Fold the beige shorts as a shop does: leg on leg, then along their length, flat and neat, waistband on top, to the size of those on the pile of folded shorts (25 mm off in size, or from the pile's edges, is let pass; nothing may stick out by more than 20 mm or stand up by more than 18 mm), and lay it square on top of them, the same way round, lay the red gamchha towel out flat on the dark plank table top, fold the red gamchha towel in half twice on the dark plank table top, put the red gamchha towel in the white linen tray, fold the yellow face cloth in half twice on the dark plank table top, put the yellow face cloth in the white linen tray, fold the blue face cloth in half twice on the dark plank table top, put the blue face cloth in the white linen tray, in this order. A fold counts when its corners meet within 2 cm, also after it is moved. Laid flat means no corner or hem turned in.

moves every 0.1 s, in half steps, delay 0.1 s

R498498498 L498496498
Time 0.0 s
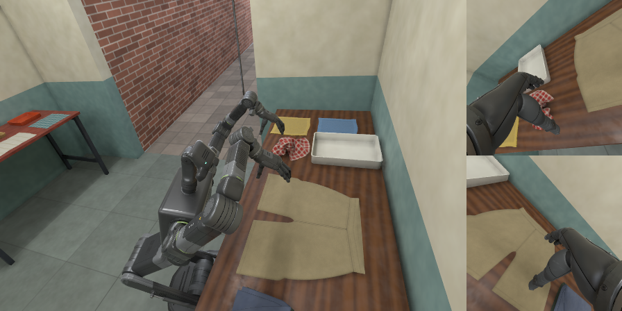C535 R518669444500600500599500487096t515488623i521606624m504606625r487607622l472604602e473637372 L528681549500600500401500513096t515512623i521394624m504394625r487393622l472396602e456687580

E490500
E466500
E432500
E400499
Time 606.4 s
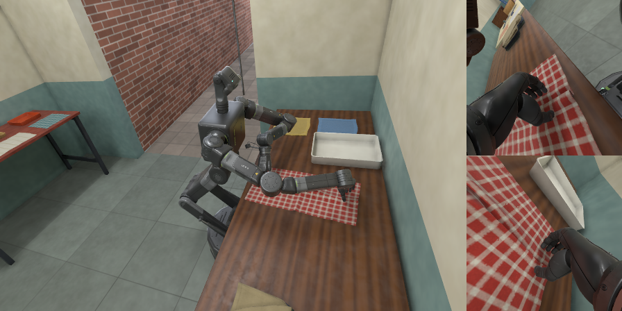C535 R606737474519598495532499595044t515518624i521576626m504577625r487577622l472579609e516688454 L512738519510599496530501595044t515483624i521424625m504424625r487423622l472421609e559702607

R498512501 L500512500501500502500
R499514503 L500512500
R498514501 L498510501
L498506501
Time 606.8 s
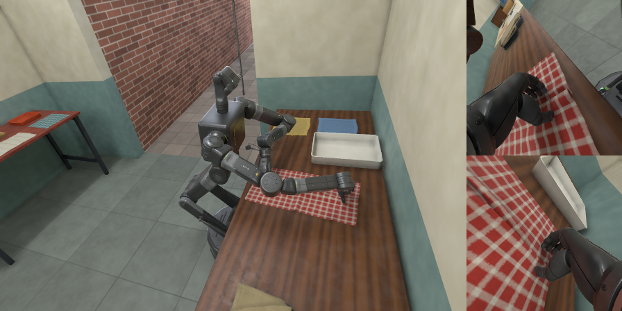C535 R606740474519598495531499595044t515518624i521576626m504577625r487577622l472579609e516690455 L512740519509600496530501595044t515483624i521424625m504424625r487423622l472421609e558703608

hold
hold
R499498503
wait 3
L498500501
R498500501
R500502500
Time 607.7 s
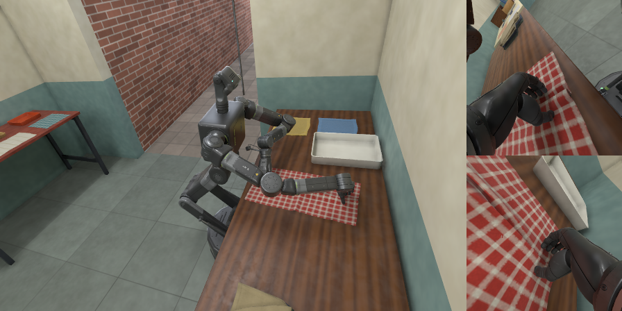C535 R606741474519598495531499595044t515518624i521576626m504577625r487577622l472579609e516690455 L512741519509600496530501595044t515483624i521424625m504424625r487423622l472421609e557704608

R500504500 L499502503
R500504500500500500500i499500500
hold
Lt500501500
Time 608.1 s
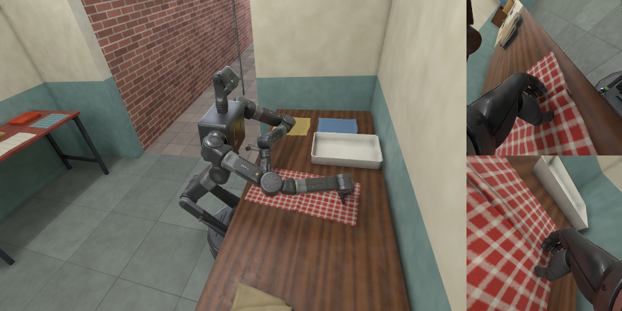C535 R606741474519598496531498595044t515518624i521576625m504577625r487577622l472579609e516690456 L511742519509600496530501595043t515482624i521424625m504424625r487423622l472421609e557704608

hold
R498502501 Li501500501
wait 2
Rt500499500i500501500 Li501499500m500499500r500499500l500499500
R499502503t500496500i500504500m500503500r500503500l500503500 L498502501t500503500i500496500m500497500r500497500l500497500
R499502504t500498500i500502500m500501500r500501500l500501500 L497502499t500501500i500498500m500499500r500499500l500499500
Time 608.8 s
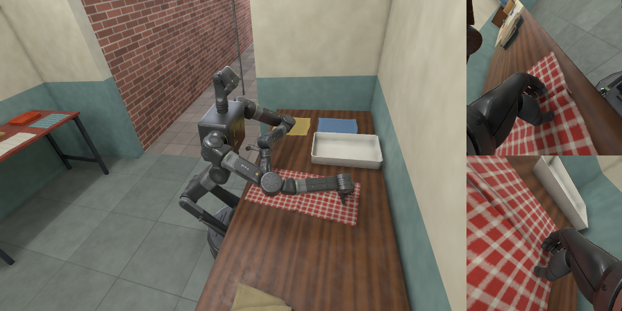C535 R606741474519598496531498595045t515517624i521576625m504577625r487577622l472579609e516690456 L512742519509600496530501595044t515483624i521424625m504423625r487423622l472421609e557704609

R501504508500500500500t500492500i501508500m500505500r500505500l500505500 L496502495t500504500i500493500m500496500r500496500l500496500
R501502510t501496500i501504500m500501500r500501500l500502500 L496502495t501500500i500495500m500500501r500499500l500499500
R501502510t501492500i501510500m500505500r500505500l500503500 L496502495t500505500i500490500m500495500r500495500l501497500
R501502508t501496500i500505500m500501500r500501500 L496502495t500501500i500495500m500499500r500500499l500499500
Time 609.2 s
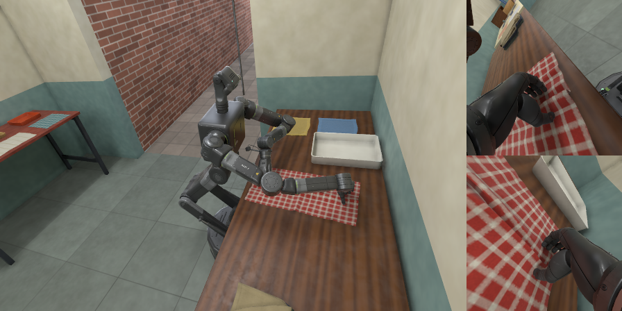C535 R606742475519598496531498595054t515511624i521581625m504581625r487581622l472583609e517690456 L511742518509600496530501595051t515486624i521420625m504420626r487420622l472418609e557704607

R501504508t501491500i500510500m500506500r500506500l500506500 L496502495t500506500i500491500m500495500r500495500l500495500
R500504506t501495500i500505500m500502500r500502500 L496500495t500503500i500496500m500499500r500499500l500498500
R500502506t501491500i500509499m500506500r500506499l500505499 L496500495t501508500i501491500m500495500r500494500l500495500
R499502504t501494500i499500500m500502500r500503499l500501500 L498502494t501505500i501496500m500499500r500499500
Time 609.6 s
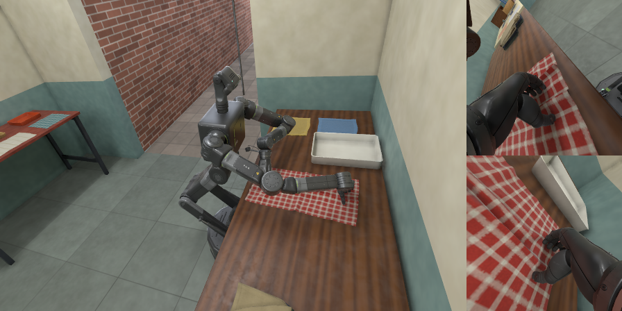C535 R607742477519598495531498595068t515505624i521590625m504585625r487585622l472590609e517690457 L511742517509600496530501595061t515491624i521412625m504416625r487416622l472413609e557705606

R500502506t501490499i500503500m500507500r500507500l500505498 L498502494t500506500i501492499m500494500r500494500l500496499
R500502506t501493499i500498500m500503500r500503500l500502499 L496500495t500502500i500497500m500497500r500498500l500499500
R501502508t501490499i500505500m500508500r500507500l500506498 L496500495t500507500i500492499m500493500r500493500l500495498
R501504508i500507500m500506500r500506500l500505498 L498500494t500507500i499499500m500494500r500494500
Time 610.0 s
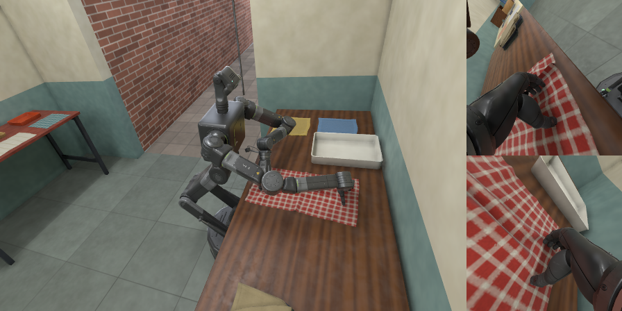C535 R607742477519598496531498595081t515495624i521592625m504591625r487592622l472593608e517690457 L510742515509600496530501595074t515497624i522405625m504411625r487411622l472409608e557705605

R501504508i500508500 Lt500506500
Rt501499500i501506500 Li500504501m500497500
Rt501501501
Rt500503501i501502500r500498500l500498501 Lt500499500m501500500r500502500l500499500
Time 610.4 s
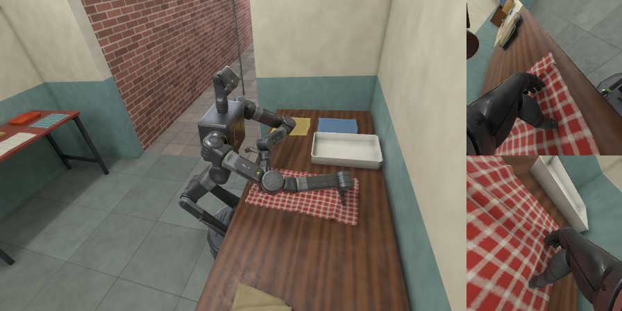C535 R607742478519598496531498595091t515491623i521597626m504597625r487597622l472598606e518690458 L510742514509600497530501595083t515503624i521404625m504406625r487405622l473407608e557705603

Rt500510502i500497500m500498500r500495500l500495502 L499502503t500493501i500505501m500503500r500506500l500503501
Rt500519503i500492501m500496500 Lt500487501i500508501m500504500
Rt501526502i500488501m500494500 Lt501483501i500510501m500505500
Rt501521501 Lt501489501i500507501r500502500
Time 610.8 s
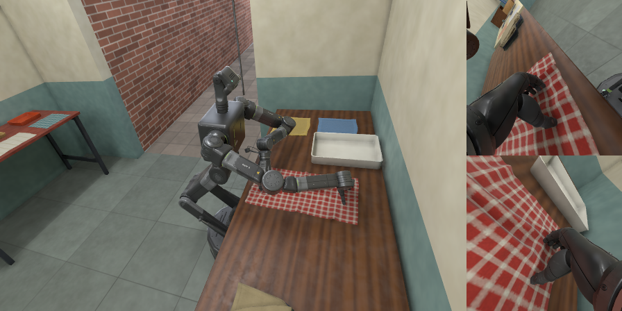C535 R608742478519598495531498595079t514500626i521594626m504594625r487593622l472593608e518690458 L510742514509600496530501595072t514496625i521408626m504409625r487411622l473409609e557705604

R496506501t502511500i500496500r500498500l500499501 Lt501495500i500504500r500503500l500503501
Rt502501500r500496500l500497501 Lt501499500m500501500r500504500
Rt502497499i500501499r500496500l500496501 Lt501502499i500501499l500503500
R496504501t502494499i500502499r500497500 L498500501r500502500l500502500
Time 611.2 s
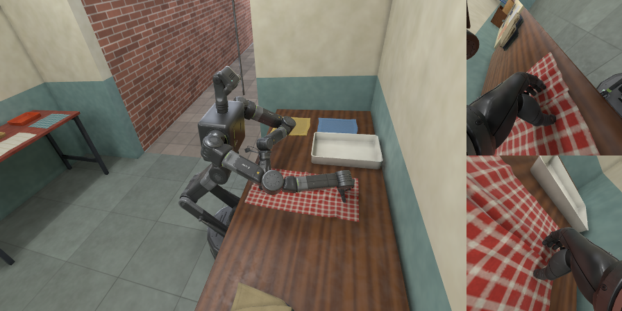C535 R608741479519598495531499595063t513511626i521587626m504591625r487590622l473589609e518690458 L510742515509600496530501595065t515492625i521412626m504412625r487414622l473412610e557705604

R498500501m500499500r500497500l500500499 L498496501m500501500r500502500l500502500
R497494499i501500500m500497500r500496500l500500499 L498490501i500502500m500503500r500503500l500503500
R496486499t502496500i500501500m500498500l499500499 L498484501499500498500t500502500i501500500m500499500r500499500l500502500
R496480501t501493499i500505500m500505500r500508500l499508498 L499480503t500507500i500494500m500493500r500489500l500493499
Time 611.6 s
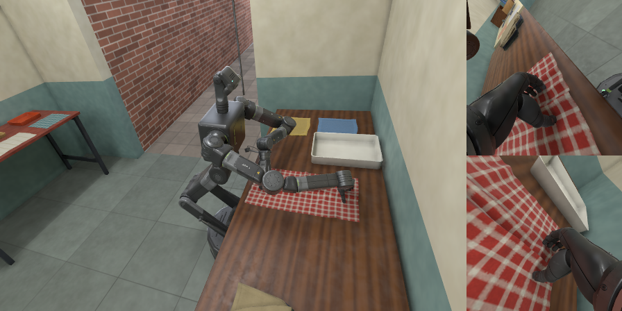C535 R608741478518598495531499595068t515506625i521589626m504589625r487585622l474584611e518690458 L510741514509600496530501595065t515493625i521413625m504413625r487417622l473416609e557705603

R499478503t500491500i500508500m500509500r500513500l499514495 L499480503i500493500l500491498
Rt500493500
Rt500497500 Ll500496498
Rl499505498 Lr500499500
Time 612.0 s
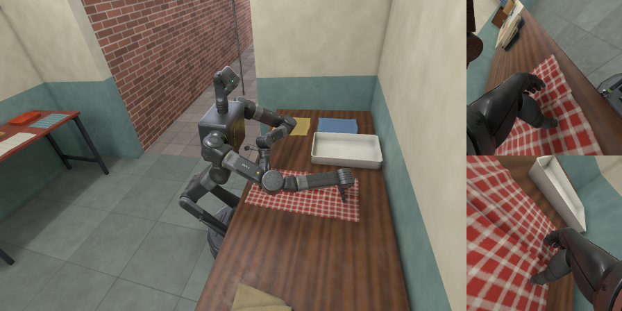C535 R607738478519598496531498595085t515497625i521597626m504597626r487597622l473593608e518689457 L510738515510599496530501595078t515500625i521406625m504406625r487406622l473410609e558703602

L498498501t500499500i500501500r500501500l499496499
Lt500492501i500504501m500502500
Lt500499500i500501500m499500500
Lt500493500i500504500m500502500
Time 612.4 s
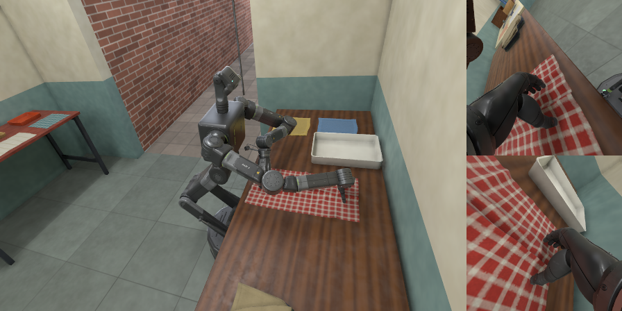C535 R608738478519598496531498595086t515497625i521597626m504597625r487598622l472597606e518689457 L510738514510599496530501595073t515496625i521408626m504407625r487407622l472406608e558703602

L498498501t500503499i500499499m500501500
L498496501t500498500i500503500m500505500r500505500l500503501
L497496499t500497500i500505500m500505500
L497496499m500505500r500505500l500505501
L497496499t500493500i500504500m500505500r500505500l500508501
L497496499t500497500i500505500m500505500r500505500
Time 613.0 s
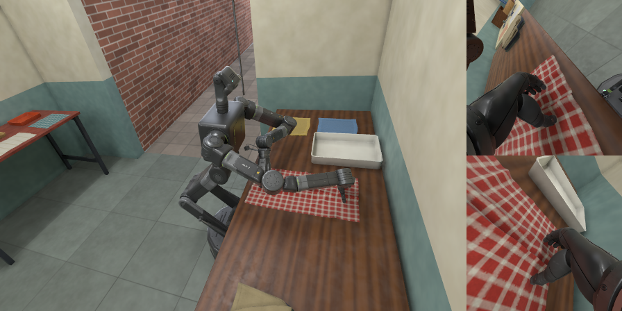C535 R608738478519598496531498595086t515497625i521597626m504597625r487598622l472597606e518689457 L510738514510599496530501595064t515493625i521414625m504412625r487412622l472410609e558703602

L497496499t500494500i500508500m500508500r500508500l500505500
L497496499t500497500i500505500m500505500r500505500l500505500
L497496499t500493500i500507500m500508500r500508500l500505500
L497496499t500490500r500505500l500505500
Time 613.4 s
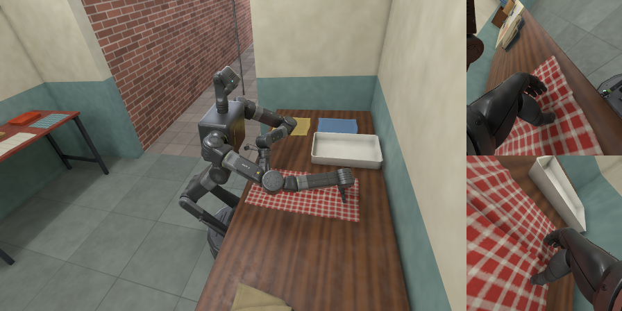C535 R608738478519598496531498595086t515497625i521597626m504597625r487598622l472597606e518689457 L510737514510599496530501595051t515487625i521421626m504420625r487420622l472419609e558703601

L497496499t500490500i500508500m500508500r500508500l500508500
L497496499t500491500l500505500
L497496499t499496500i500506500m500505500r500505500l500505500
Lt500496499r500505500l500504500
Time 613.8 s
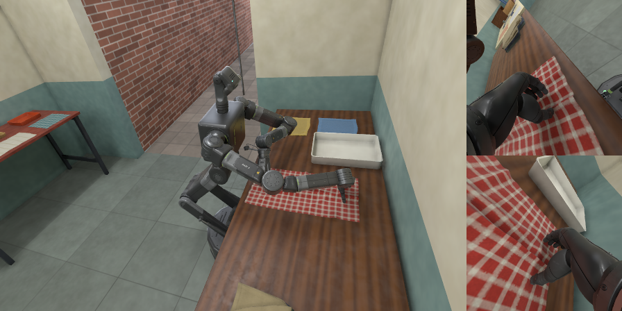C535 R608738478519598496531498595086t515497625i521597626m504597625r487598622l472597606e518689457 L510737513510599496530501595032t516476625i521429626m504429626r487428622l472427609e558703600

Lt501487496i500508498m500505498
Lt500498500i500503500m500504500r500503500l500503500
Lt500498500i500502500m500501500r500502500l500503500
Lt499505502i500498501l500501500
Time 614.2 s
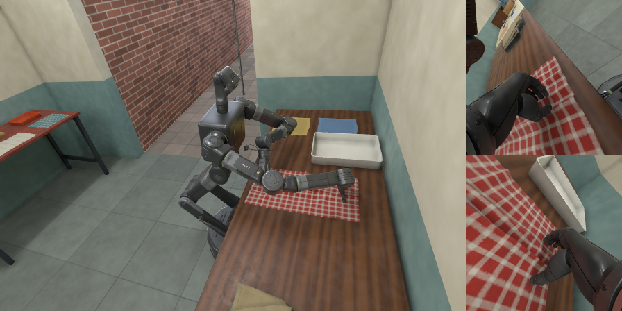C535 R608738478519598496531498595086t515497625i521597626m504597625r487598622l472597606e518689457 L510736513510599496530501595016t516467623i521436625m504434625r487433622l472431609e558703600

L500498500t500498500i500502500m500501500l500501500
Lt501489497i500506498m500504499
Lt500501500i500501500m500501500
Li500498501
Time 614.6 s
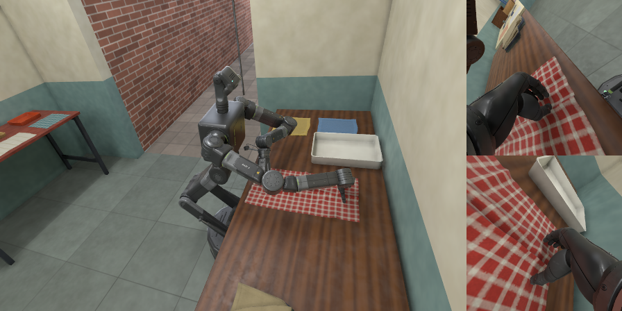C535 R608738478519598496531498595086t515497625i521597626m504597625r487598622l472597606e518689457 L510736513510599496530501595011t516464623i521439624m504436625r487435622l472433609e558703600

Lm500499501
hold
Li500499500
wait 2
L497500505
L499504509498500501500
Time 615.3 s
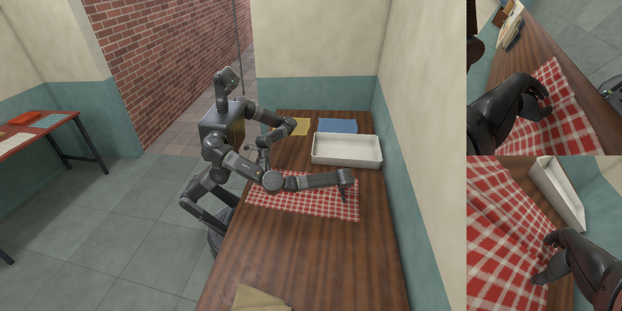C535 R608738478519598496531498595086t515497625i521597626m504597625r487598622l472597606e518689457 L510736513510599496530501595020t515471624i521435626m504435626r487435622l472433609e558703600

L499508511
L502512512
L501516508
L499516504
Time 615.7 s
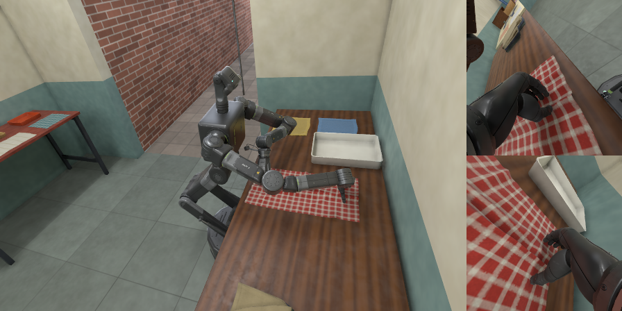C535 R608738478519598496531498595086t515497625i521597626m504597625r487598622l472597606e518689457 L510738514509599496530501595020t515471624i521435626m504435626r487435622l472433609e558704602

L498514501
L498510501
hold
hold
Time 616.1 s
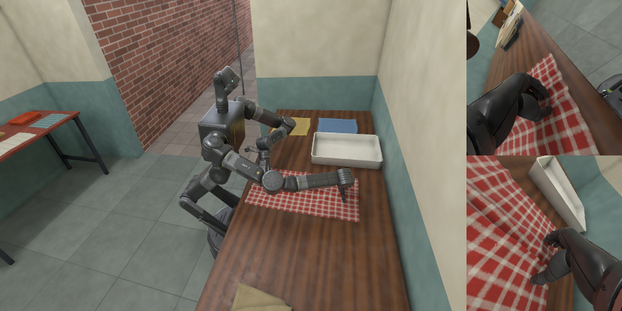C535 R607738478519598496531498595086t515497625i521597626m504597625r487598622l472597606e518689457 L510741515509599496530501595020t515471624i521435626m504435626r487435622l472433609e557705604

hold
hold
L499502503
hold
hold
hold
L500502500
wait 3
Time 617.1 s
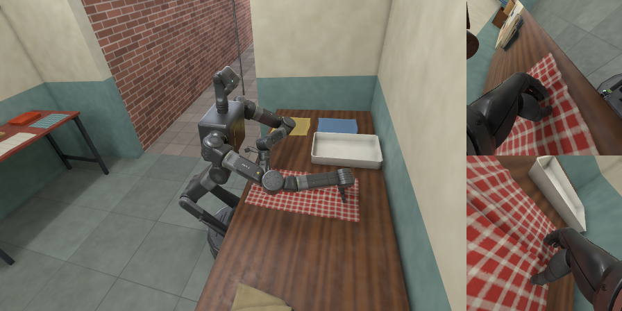C535 R607738478519598496531498595086t515497625i521597626m504597625r487598622l472597606e518689457 L510741514509599495530502595020t515471624i521436625m504435626r487435622l472433609e557706604

hold
Lt500495500i500505500m500506500r500505500l500506500
L499504503
Lt500495500i500506500m500506500r500506500l501506500
L499502504t500496500i500506500m500506500r500506500l501506500
Lt500496500i500506500m500506500r500506500l500506500
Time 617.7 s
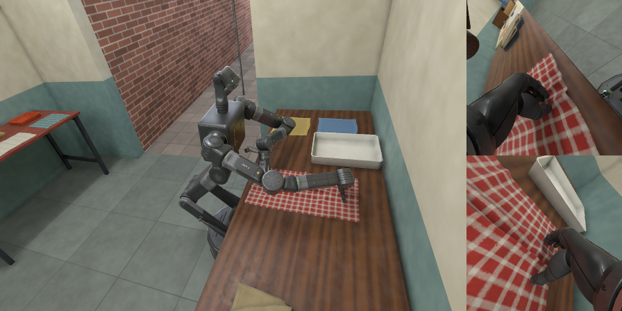C535 R607738478519598496531498595086t515497625i521597626m504597625r487598622l472597606e518689457 L510741514509599495530502595010t515466624i521440626m504442626r487441622l472440609e557706604

Lt500495500i500507500m500506500r500506500l500505500
Lt500495500i500507499m500506499r500506500l500506500
L499504503t500495500i500508499m500506500r500506500l500506500
Lt500495500i500507498m500505500r500506499
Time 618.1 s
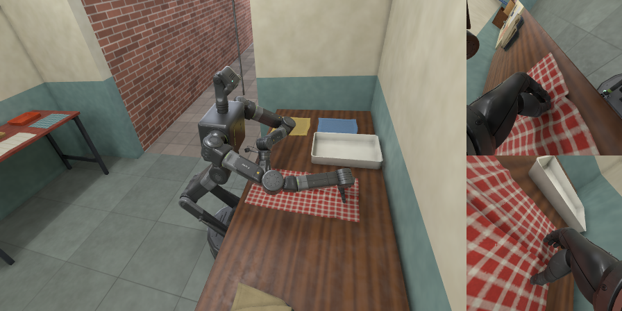C535 R607738478519598496531498595086t515497625i521597626m504597625r487598622l472597606e518689457 L510741515509599495530502595000t515461625i521448626m504450625r487448622l472447610e557706604

Lt500494500
Lt500493499
Lt501491498m500503499
L500502500t502479491i498511496m501506497
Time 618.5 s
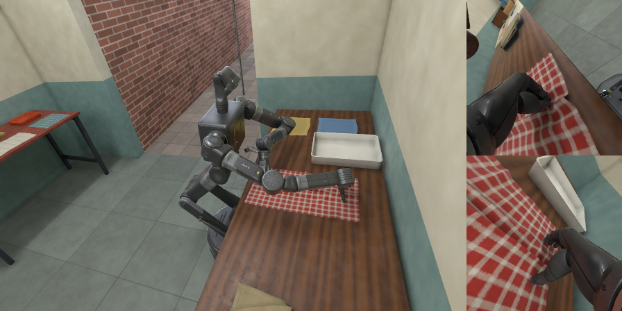C535 R607738479519598496531498595086t515497625i521597626m504597625r487598622l472597606e518689457 L510741515509599495530502595000t515459626i522450626m504453626r487453621l472451609e557706604

Lt504468483i497518492m501509494
Lt505465480i497520490m501510493
Lm502510494
Lt506469483
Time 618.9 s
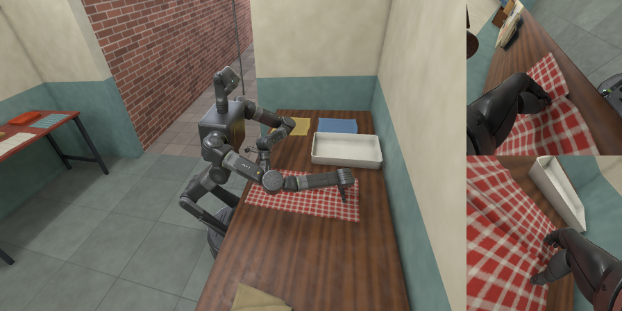C535 R608738478519598496531498595086t515497625i521597626m504597625r487598622l472597606e518689457 L510742514509599495530502595000t514453623i522451625m504453626r487453621l472451609e557706604

hold
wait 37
L499500503
R498496501 Lt506476487i497515493m503508495r500499500l500499500
R498494501 L499498503t504489495i498508496m502504497r500497500l500498500
